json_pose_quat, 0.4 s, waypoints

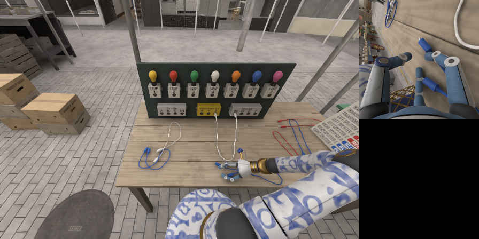R 358 -91 23, 16 82 -55, -11 -53 -84, 34, tips 0 -26 147, 21 10 146, -23 13 146. Base. Head 0 46. Camera 20 151 774, 70 0 -72, 0 -100 0
{"arm": {"position": [0.358, -0.091, 0.023], "rotation": [0.475, -0.875, 0.088, -0.046], "gripper": 0.034, "thumb": [0.000, -0.026, 0.147], "index": [0.021, 0.010, 0.146], "middle": [-0.023, 0.013, 0.146]}, "base": [0.000, 0.000, 0.000], "head": [0.001, 0.799]}

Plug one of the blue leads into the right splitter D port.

{"arm": {"position": [0.374, -0.045, 0.023], "rotation": [0.475, -0.875, 0.088, -0.044], "gripper": 0.039, "index": [0.024, 0.018, 0.148]}}
